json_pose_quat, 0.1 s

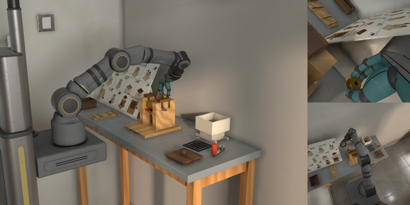R 572 56 110, 0 0 -100, -2 100 0, 18, tips 12 24 104, 20 54 105, 6 55 105. Base. Camera -492 -1412 610, 54 79 -28, 83 -56 -1
{"arm": {"position": [0.572, 0.056, 0.110], "rotation": [0.001, -0.010, 1.000, -0.001], "gripper": 0.018, "thumb": [0.012, 0.024, 0.104], "index": [0.020, 0.054, 0.105], "middle": [0.006, 0.055, 0.105]}, "base": [0.000, 0.000, 0.000]}

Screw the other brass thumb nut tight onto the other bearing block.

{"arm": {"position": [0.549, 0.050, 0.168], "rotation": [0.001, -0.075, 0.997, -0.001], "gripper": 0.003, "thumb": [0.013, 0.035, 0.101], "index": [0.020, 0.050, 0.104], "middle": [0.005, 0.049, 0.103]}}
